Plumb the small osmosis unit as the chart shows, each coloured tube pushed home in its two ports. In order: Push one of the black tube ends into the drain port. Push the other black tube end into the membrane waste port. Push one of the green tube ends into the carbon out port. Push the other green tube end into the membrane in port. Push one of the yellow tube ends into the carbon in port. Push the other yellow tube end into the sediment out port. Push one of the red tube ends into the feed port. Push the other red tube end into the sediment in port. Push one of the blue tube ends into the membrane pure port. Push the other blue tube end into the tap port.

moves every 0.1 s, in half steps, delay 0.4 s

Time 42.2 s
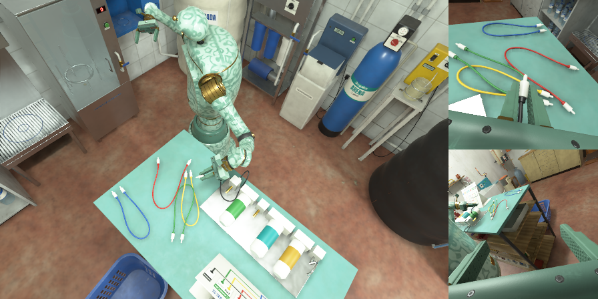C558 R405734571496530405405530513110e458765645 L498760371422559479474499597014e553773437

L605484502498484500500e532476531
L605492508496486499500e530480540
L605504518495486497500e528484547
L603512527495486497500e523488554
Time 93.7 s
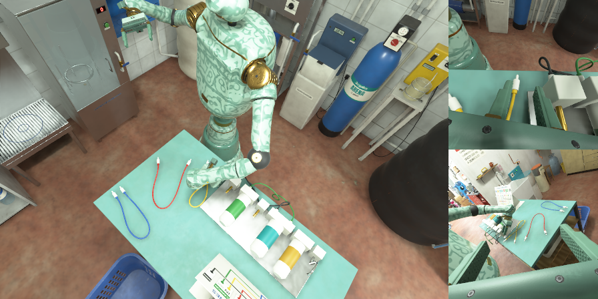C558 R417686503524530408406529485110e447710595 L526779389564560549561500420033e552710372

hold
L510516508500504502495
L518530516500508502500e510524516
L521536518
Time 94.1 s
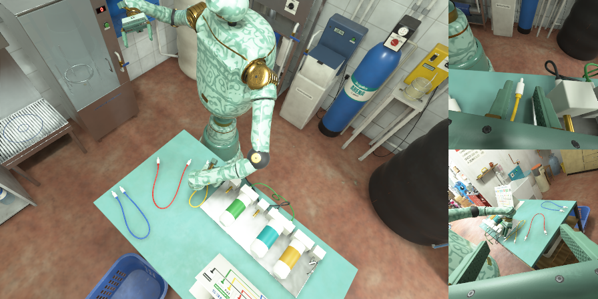C558 R417686503524530408406529485110e447710595 L526782391563558551563500423033e553711373

L515534513500502500500
L510526508
L505520505
L502514501
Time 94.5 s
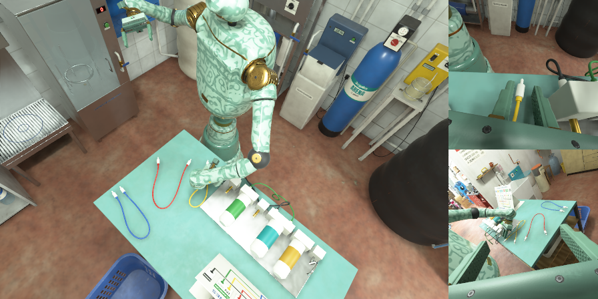C558 R417686503524530408406529485110e447710595 L529786393564559549561500421028e554714374

L500510500
L500508500
L500508500
hold
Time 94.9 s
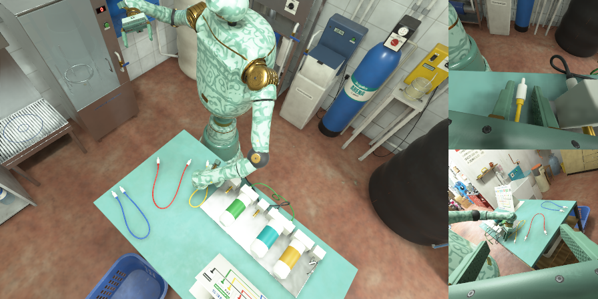C558 R417686503524530408406530485110e447710595 L531792395565559549560500420028e554717377

L502504500500500500472
hold
hold
hold
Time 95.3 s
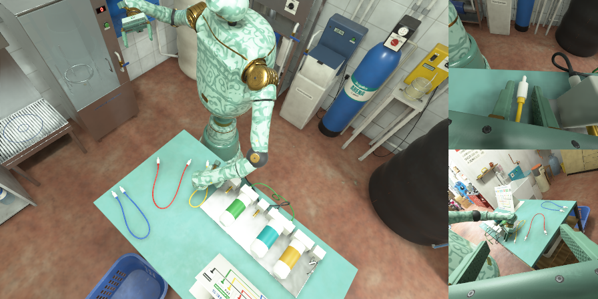C558 R417686503524530408406529485110e447710595 L531793395565559549560500420028e554719378

hold
hold
L500494502
L498484499499504502500
L490468482497514505500
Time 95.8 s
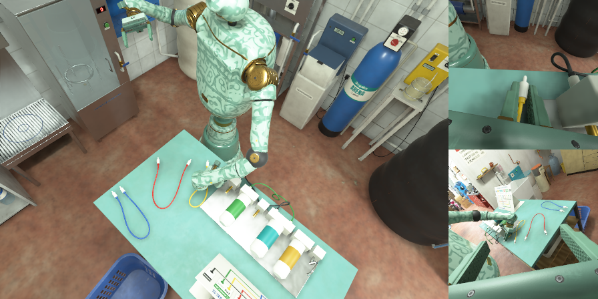C558 R417686503524530408406530485110e447710595 L531793394565558549560500420014e553719378

L479458464494526510500
L470466445493540512500
L468482427493552514500
L473488420493560514500
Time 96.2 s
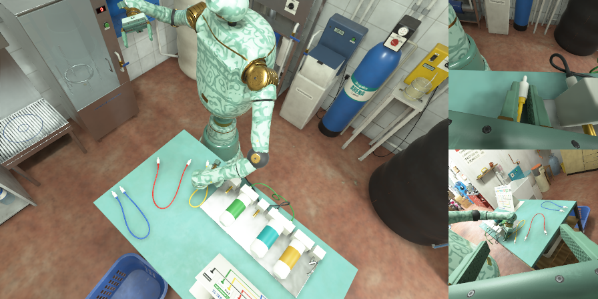C558 R417686503524530408406530485110e447710595 L530791394565559547558500419014e554718377

L484486417493562514500
L501476418494562510500e513478487
L517466418497564505500e528466479
L532456420496564501500
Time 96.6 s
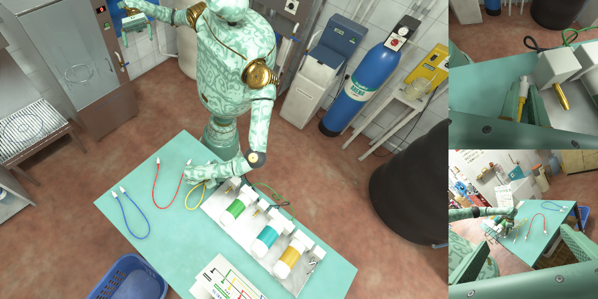C558 R417686503524530408406530485110e447710595 L524784381570568522529501404014e550713374

L546450425496562499500
L558448433495562495500
L566448439492560494500
L570454448492560492500
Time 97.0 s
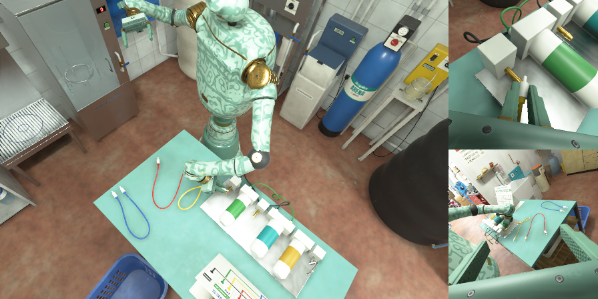C558 R417686503524530408406530485110e447710595 L525778363567573486481498402014e552709371

L575460460491560490500
L575466472489560490500
L573474480487560491500
L570484491489560490500
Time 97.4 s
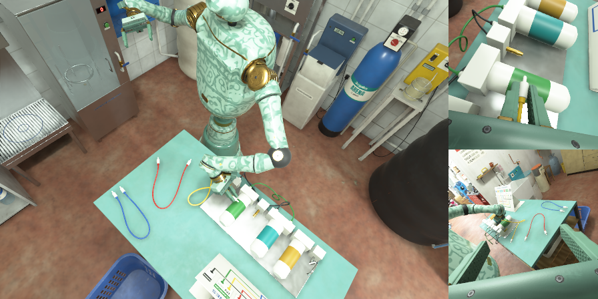C558 R417686503524530408406530485110e447710595 L536769350557570458444496417014e570700369

L564492503492558492500
L559502515493556496500
L553510524493556496500
L546520536495558497500
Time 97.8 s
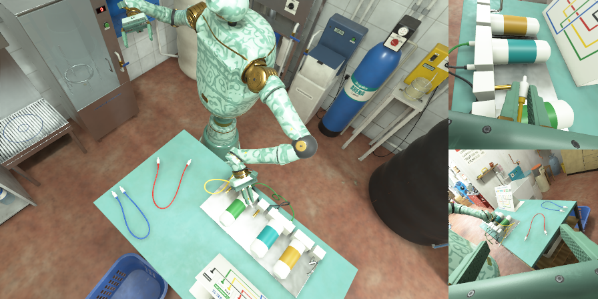C558 R417686503524530408406530485110e447710595 L554761343533561428410496456014e589683371

L541530550497560497500
L529542563500562498500
L515550572502562500500
L502560576502562500500
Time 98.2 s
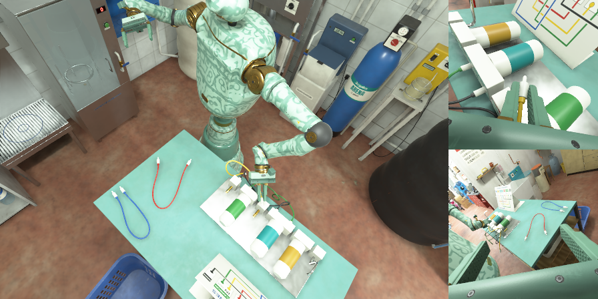C558 R417686503524530408406530485110e447710595 L567762347501556418400500498014e597669375

L492568570502556500500
L486566546502540501500
L484556520502524500500
L487540505502512500500
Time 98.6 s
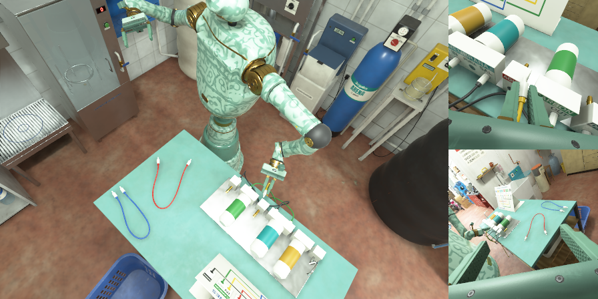C558 R417686503524530408406529485110e447710595 L572772361465557425410501543014e598672375

L491522498
L495508497
hold
hold
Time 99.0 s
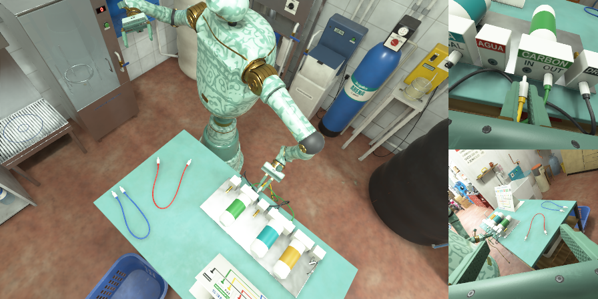C558 R417686503524530408406529485110e447710595 L570786370446557438425500566014e598685377

hold
hold
hold
L500498498
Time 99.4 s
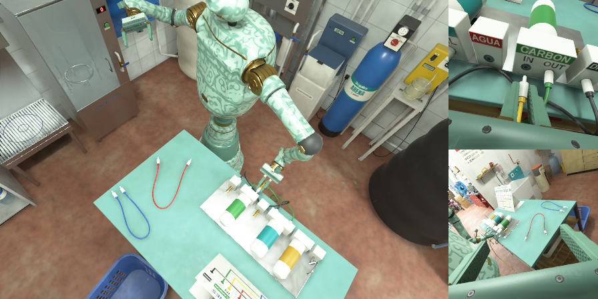C558 R417686503524530408406529485110e447710595 L569788369446558439425500566014e598688378

hold
hold
hold
hold
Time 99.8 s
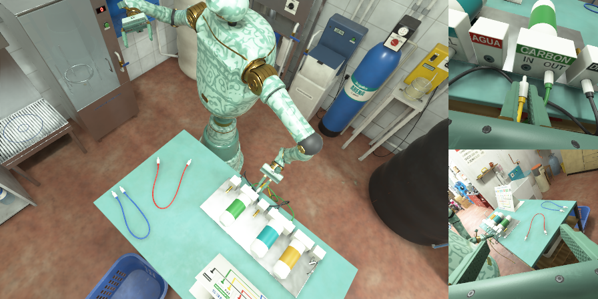C558 R417686503524530408406529485110e447710595 L569787369446558439425500566014e598688378

hold
hold
hold
hold
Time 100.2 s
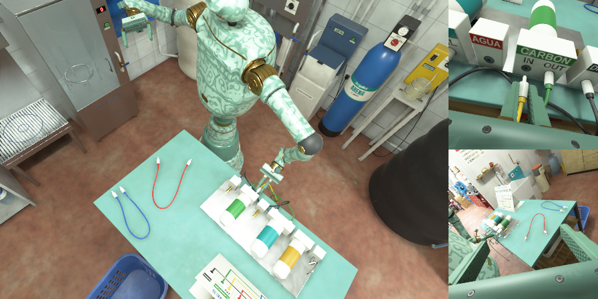C558 R417686503524530408406529485110e447710595 L569787369446558439425500566014e598687377

hold
hold
hold
hold
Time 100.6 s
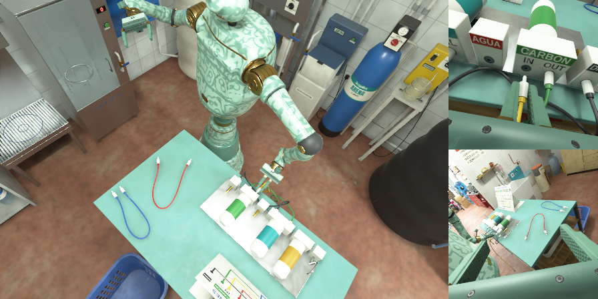C558 R417686503524530408406529485110e447710595 L569787369446558439425500566014e598687377

hold
hold
hold
hold
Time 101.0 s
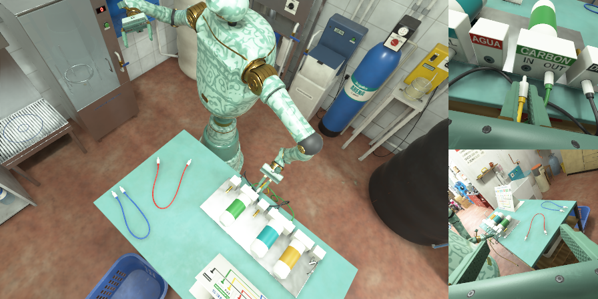C558 R417686503524530408406529485110e447710595 L569787369446558439425500566014e598687378

hold
hold
hold
hold
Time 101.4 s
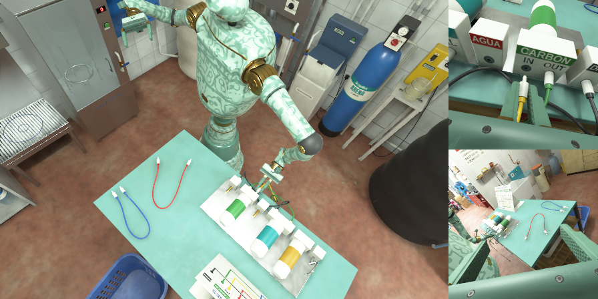C558 R417686503524530408406529485110e447710595 L569787369446558439425500566014e598687378

hold
hold
hold
hold
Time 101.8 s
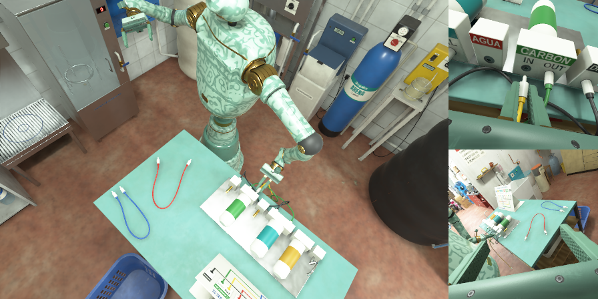C558 R417686503524530408406529485110e447710595 L569787369446558439425500566014e598687378

hold
hold
hold
hold
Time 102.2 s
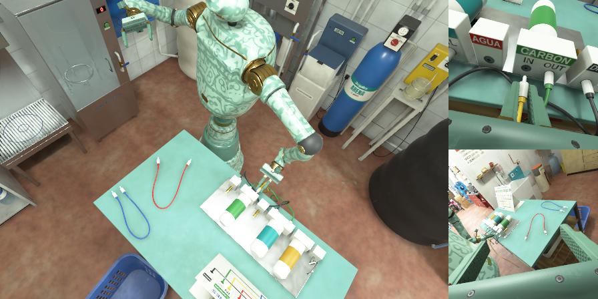C558 R417686503524530408406529485110e447710595 L569787369446558439425500566014e598687378

hold
hold
hold
hold
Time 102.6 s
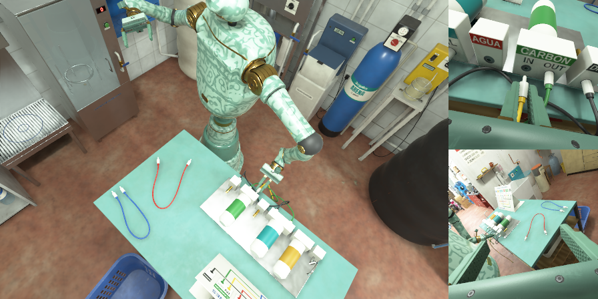C558 R417686503524530408406529485110e447710595 L569787369446558439425500566014e598687378

hold
hold
hold
hold
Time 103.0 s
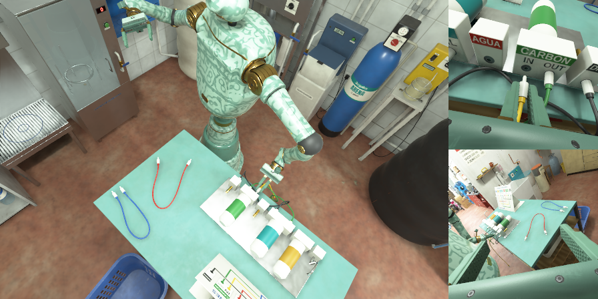C558 R417686503524530408406529485110e447710595 L569787369446558439425500566014e598687378

hold
hold
hold
hold
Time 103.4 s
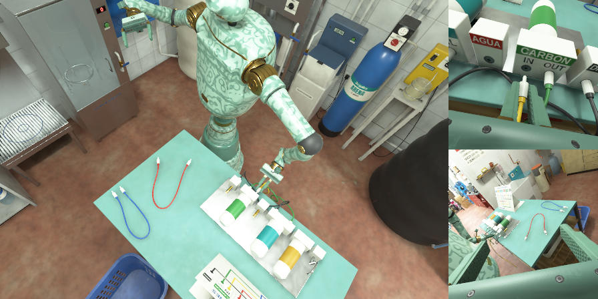C558 R417686503524530408406529485110e447710595 L569787369446558439425500566014e598687378

hold
hold
hold
hold
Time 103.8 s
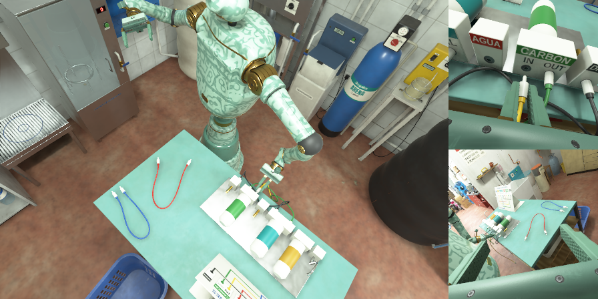C558 R417686503524530408406529485110e447710595 L569787369446558439425500566014e598687378

hold
hold
hold
hold
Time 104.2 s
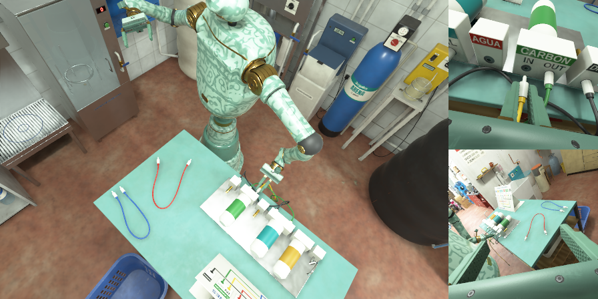C558 R417686503524530408406529485110e447710595 L569787369446558439425500566014e598687378

hold
hold
hold
hold
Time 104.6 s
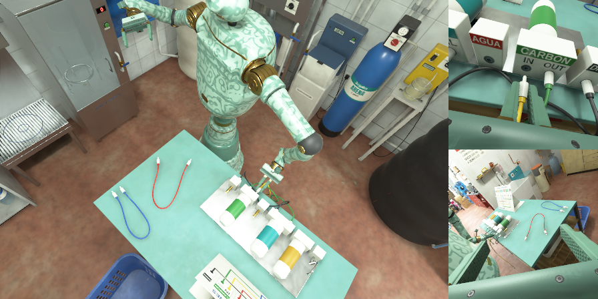C558 R417686503524530408406529485110e447710595 L569787369446558439425500566014e598687378

hold
hold
hold
hold
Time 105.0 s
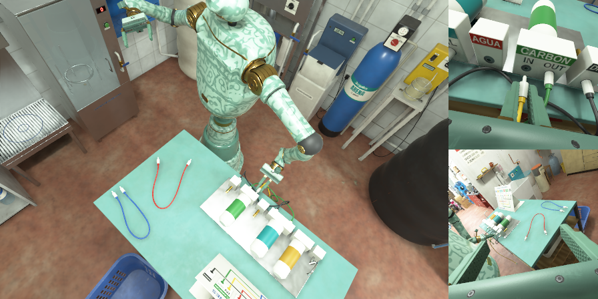C558 R417686503524530408406529485110e447710595 L569787369446558439425500566014e598687378

hold
hold
hold
hold
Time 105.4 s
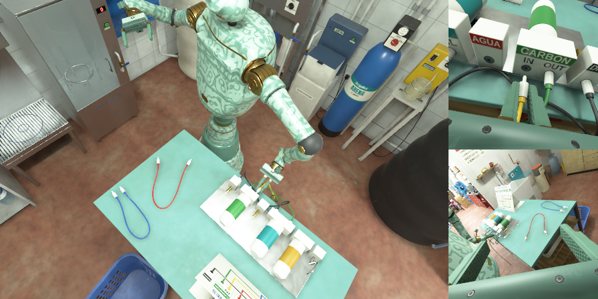C558 R417686503524530408406529485110e447710595 L569787369446558439425500566014e598687378

hold
hold
hold
hold
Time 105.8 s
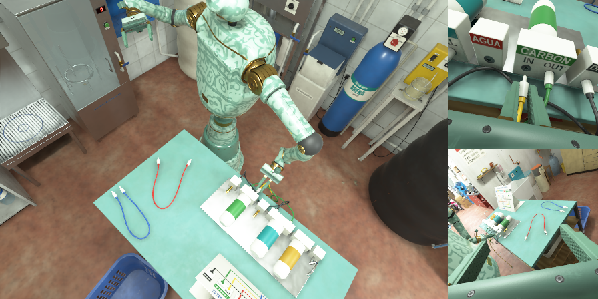C558 R417686503524530408406529485110e447710595 L569787369446558439425500566014e598687378

hold
hold
hold
hold
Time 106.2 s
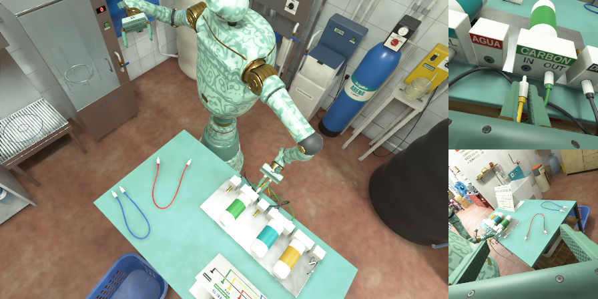C558 R417686503524530408406529485110e447710595 L569787369446558439425500566014e598687378

hold
hold
hold
hold
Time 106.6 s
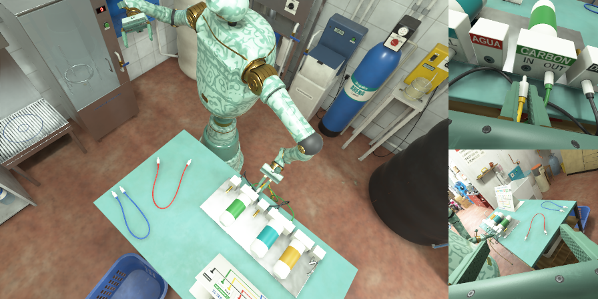C558 R417686503524530408406529485110e447710595 L569787369446558439425500566014e598687378

hold
hold
hold
hold
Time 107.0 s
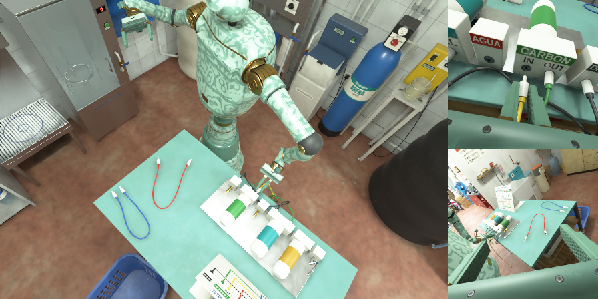C558 R417686503524530408406529485110e447710595 L569787369446558439425500566014e598687378

hold
hold
hold
hold
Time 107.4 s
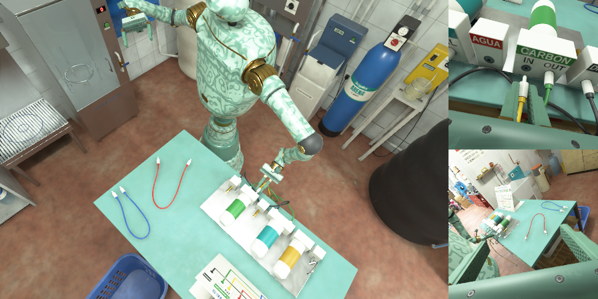C558 R417686503524530408406529485110e447710595 L569787369446558439425500566014e598687378

hold
hold
hold
hold
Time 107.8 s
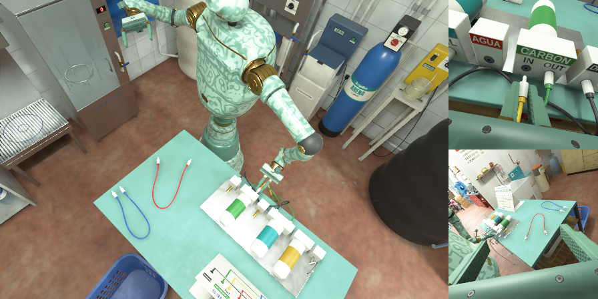C558 R417686503524530408406529485110e447710595 L569787369446558439425500566014e598687378

hold
hold
hold
hold
